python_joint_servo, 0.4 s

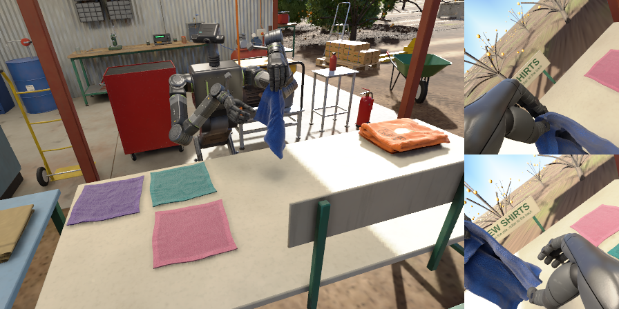R joints 56 10 -46 120 -1 -88 119, 538 36 1078, 57 75 -34, 79 -61 0, 49, tips 15 15 124, 21 79 125, 4 80 125, -13 80 122, -28 82 109. L joints 93 13 -30 77 40 -99 17, 627 109 1203, 23 -7 -97, -93 29 -24, 0, tips 12 -35 124, 21 -50 125, 4 -52 126, -13 -47 122, -28 -49 109. Torso joints 240. Base. Camera 1652 -327 1516, -85 21 -48, 27 96 -6
right.servo_j([0.977, 0.174, -0.803, 2.100, -0.009, -1.531, 2.079])
right.gripper.move(0.049)
right.move_thumb(0.015, 0.015, 0.124)
right.move_index(0.021, 0.079, 0.125)
right.move_middle(0.004, 0.080, 0.125)
right.move_ring(-0.013, 0.080, 0.122)
right.move_little(-0.028, 0.082, 0.109)
left.servo_j([1.619, 0.228, -0.518, 1.339, 0.707, -1.722, 0.298])
left.gripper.move(0.000)
left.move_thumb(0.012, -0.035, 0.124)
left.move_index(0.021, -0.050, 0.125)
left.move_middle(0.004, -0.052, 0.126)
left.move_ring(-0.013, -0.047, 0.122)
left.move_little(-0.028, -0.049, 0.109)
torso.move(0.240)
base.move(0.000, 0.000, 0.000)

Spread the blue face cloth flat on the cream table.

right.servo_j([1.042, 0.160, -0.905, 1.970, -0.022, -1.454, 2.177])
right.gripper.move(0.050)
right.move_thumb(0.015, 0.014, 0.124)
right.move_index(0.021, 0.080, 0.125)
left.servo_j([1.620, 0.228, -0.518, 1.339, 0.707, -1.723, 0.299])
left.move_thumb(0.021, -0.081, 0.098)
left.move_index(0.018, -0.024, 0.112)
left.move_middle(0.005, -0.037, 0.118)
left.move_ring(-0.013, -0.048, 0.122)
left.move_little(-0.028, -0.048, 0.109)
